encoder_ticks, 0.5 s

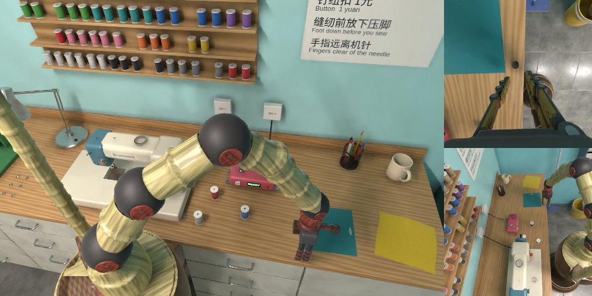R joints 20 35 15 98 0 32 -158, 579 -199 65, 0 0 -100, -67 -74 0, 40. Torso joints 305. Camera 101 -514 1126, 35 61 -71, 84 -54 -5
2276,2442,2220,3165,2050,2412,253,40,305

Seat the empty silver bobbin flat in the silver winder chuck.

2282,2514,2217,3093,2049,2420,253,40,305
